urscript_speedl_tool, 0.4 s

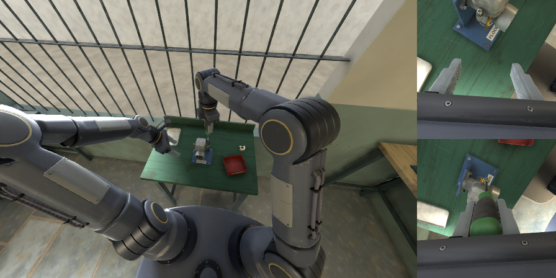R 0 463 427, 0 100 0, 38 0 -92, 29. L -163 572 389, 47 87 17, 34 0 -94, 70. Base. Head 9 52. Camera 1535, 0 79 61, 100 0 0

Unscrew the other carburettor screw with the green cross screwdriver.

speedl(in_tool([0.001, -0.003, 0.000, 0.00, -0.01, -2.20]), a=5) # right
rq_move(211) # right
speedl(in_tool([0.000, 0.000, 0.000, 0.00, 0.00, 0.00]), a=5) # left
rq_move(92) # left
set_base([0.000, 0.000, 0.000])
set_head([0.00, 0.00])
